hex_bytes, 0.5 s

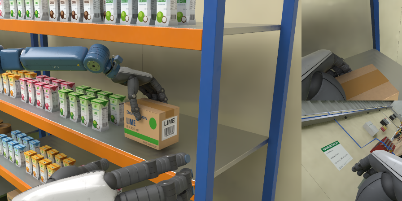R -20 241 482, 57 5 82, 80 -27 -54, 136, tips 21 -15 175, 30 148 177, 6 149 178, -18 150 173, -40 147 146. L 6 358 1190, 39 90 -22, -72 15 -67, 107, tips 18 0 177, 29 -129 178, 5 -127 178, -18 -125 173, -40 -146 146. Camera 496, 0 26 96, 100 -1 0

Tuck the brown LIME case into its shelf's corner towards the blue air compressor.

7FD803800800800800000800800800800800800800800800800800800800800800C8C9489EB81480A7FD52F800800800800800800800800800800800800800800800
